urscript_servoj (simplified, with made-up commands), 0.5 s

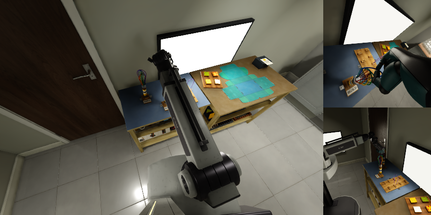R joints -14 101 46 -29 -81 56, 639 71 319, -2 3 -100, 74 -67 -4, 0, tips 17 39 104, 20 53 103, 7 34 79, -8 30 72, -17 31 64. Torso joints 705. Base. Camera 24 166 892, 55 -4 -84, -8 -100 0
servoj([-0.2476, 1.7571, 0.046, -0.4987, -1.4058, 0.9792])
rq_move(255)
set_thumb([0.017, 0.039, 0.104])
set_index([0.020, 0.053, 0.103])
set_middle([0.007, 0.034, 0.079])
set_ring([-0.008, 0.030, 0.072])
set_little([-0.017, 0.031, 0.064])
set_torso([0.705])
set_base([0.000, 0.000, 0.0000])

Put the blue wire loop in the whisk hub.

servoj([-0.2483, 1.7506, 0.045, -0.4926, -1.3983, 0.9854])
set_thumb([0.017, 0.040, 0.102])
set_index([0.021, 0.050, 0.101])
set_ring([-0.008, 0.029, 0.070])
set_little([-0.016, 0.032, 0.065])
set_base([0.000, 0.000, 0.0006])
